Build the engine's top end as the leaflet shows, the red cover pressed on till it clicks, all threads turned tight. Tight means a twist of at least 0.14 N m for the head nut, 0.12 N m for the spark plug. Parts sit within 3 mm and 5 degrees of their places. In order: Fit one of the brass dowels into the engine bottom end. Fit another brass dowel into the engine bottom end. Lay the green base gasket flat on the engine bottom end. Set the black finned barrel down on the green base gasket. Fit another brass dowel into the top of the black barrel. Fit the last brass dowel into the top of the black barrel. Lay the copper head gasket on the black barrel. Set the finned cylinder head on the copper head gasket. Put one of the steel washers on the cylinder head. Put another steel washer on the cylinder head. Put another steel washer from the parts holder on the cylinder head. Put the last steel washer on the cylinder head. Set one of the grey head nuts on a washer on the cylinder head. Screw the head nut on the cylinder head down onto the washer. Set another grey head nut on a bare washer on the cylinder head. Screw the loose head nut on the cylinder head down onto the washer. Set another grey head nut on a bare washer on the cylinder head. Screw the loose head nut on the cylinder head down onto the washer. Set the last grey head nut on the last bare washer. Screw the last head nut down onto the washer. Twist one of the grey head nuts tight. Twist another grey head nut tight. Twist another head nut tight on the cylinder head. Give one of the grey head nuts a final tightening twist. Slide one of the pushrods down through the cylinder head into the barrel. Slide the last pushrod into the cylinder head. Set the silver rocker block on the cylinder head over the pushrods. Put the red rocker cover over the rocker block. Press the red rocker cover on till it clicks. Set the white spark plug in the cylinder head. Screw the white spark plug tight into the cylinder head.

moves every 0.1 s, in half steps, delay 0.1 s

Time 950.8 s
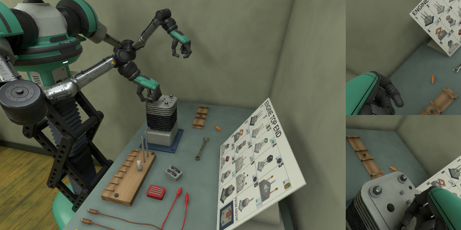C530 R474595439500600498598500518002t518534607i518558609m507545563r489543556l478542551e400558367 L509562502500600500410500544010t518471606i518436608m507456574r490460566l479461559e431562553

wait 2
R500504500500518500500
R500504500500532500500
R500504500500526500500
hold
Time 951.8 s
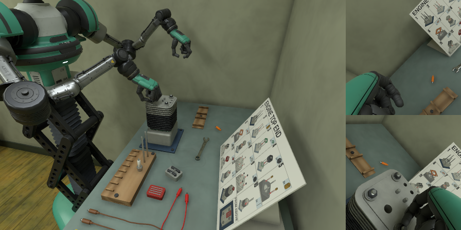C530 R474595439500600498600500503002t517535607i518558609m507545563r489543556l478542551e401559369 L509562502500600500410500544010t518471606i518436608m507456574r490460566l479461559e431562553

R500504500500520502500
R500504500500534500500
R500504500500528500500
hold
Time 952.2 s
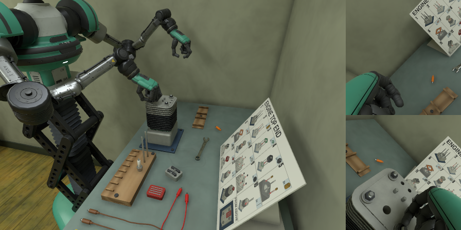C530 R473595439500600499599500489002t516534607i518558609m507545563r489543556l478542551e403561372 L509562502500600500410500544010t518471606i518436608m507456574r490460566l479461559e431562553

hold
hold
hold
hold
R500504498498520500500
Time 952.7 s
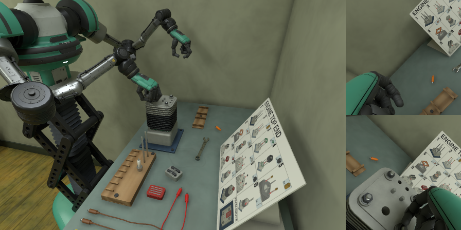C530 R473595439500600499599500487002t516535607i518558609m507545563r489543556l478542551e403561373 L509562502500600500410500544010t518471606i518436608m507456574r490460566l479461559e431562553

R500504498498536500500e513506527
R500504498500530500500
R500504498500514500500
hold
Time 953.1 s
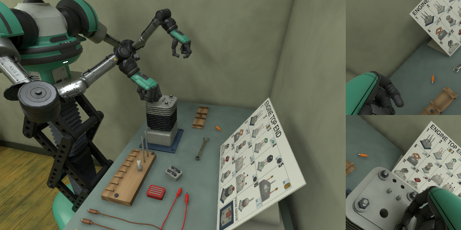C530 R473595439500600498596500471002t514535607i518559609m507545563r489543556l478542551e404562376 L509562503500600500410500544010t518471606i518436608m507456574r490460566l479461559e431562553

hold
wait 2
R500500500500500500500
hold
hold
